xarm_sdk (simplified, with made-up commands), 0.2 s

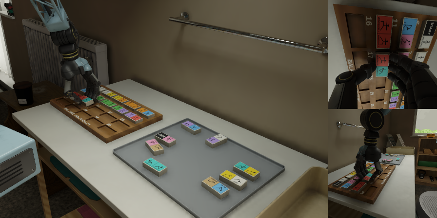R 727 327 812, 15 -12 -98, 95 -26 17, 31, tips 0 -28 175, 30 25 177, 0 26 178, -30 26 177. Camera -145 -607 1365, 76 47 -44, 53 -85 1
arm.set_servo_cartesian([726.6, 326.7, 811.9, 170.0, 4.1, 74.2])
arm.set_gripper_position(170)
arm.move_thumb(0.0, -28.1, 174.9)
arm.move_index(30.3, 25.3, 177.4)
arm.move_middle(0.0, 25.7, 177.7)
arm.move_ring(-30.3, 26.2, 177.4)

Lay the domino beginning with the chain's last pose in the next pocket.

arm.set_servo_cartesian([726.2, 329.2, 810.6, 171.8, 3.2, 74.3])
arm.set_gripper_position(87)
arm.move_thumb(0.0, -10.7, 169.1)
arm.move_index(30.3, 16.9, 175.0)
arm.move_middle(0.0, 15.9, 174.8)
arm.move_ring(-30.3, 16.7, 174.7)
